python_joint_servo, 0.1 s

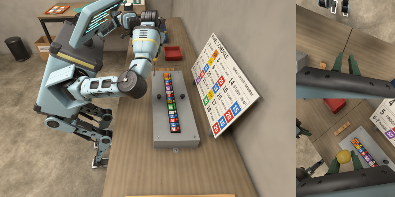R joints 139 32 -64 94 105 -99 13, 513 -101 1121, 20 35 -92, 83 -56 -3, 33. L joints 139 45 -83 119 109 -100 -104, 420 180 973, -1 0 -100, 2 100 0, 20. Torso joints 312. Base. Camera 350 -949 1565, 10 73 -68, 99 -15 -2
right.servo_j([2.434, 0.559, -1.125, 1.641, 1.830, -1.722, 0.235])
right.gripper.move(0.033)
left.servo_j([2.433, 0.784, -1.456, 2.083, 1.910, -1.747, -1.821])
left.gripper.move(0.020)
torso.move(0.312)
base.move(0.000, 0.000, 0.000)

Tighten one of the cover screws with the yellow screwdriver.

right.servo_j([2.406, 0.463, -1.101, 1.590, 1.820, -1.681, 0.120])
right.gripper.move(0.023)
